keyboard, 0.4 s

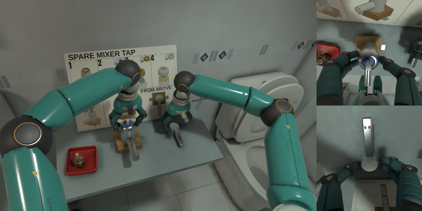R 131 713 564, 0 100 0, -95 0 -31, 51, tips 0 -34 145, 12 34 146, -12 34 146. L -50 633 492, 0 100 0, 95 0 30, 45, tips 0 31 145, 12 -31 146, -12 -31 146. Camera 1583, 7 73 68, 100 -9 0

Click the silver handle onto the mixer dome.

R> d1 f10 x17 thumb 0 7 0 index 0 -7 0 middle 0 -6 0 L> f15 x15 thumb 0 -1 -1
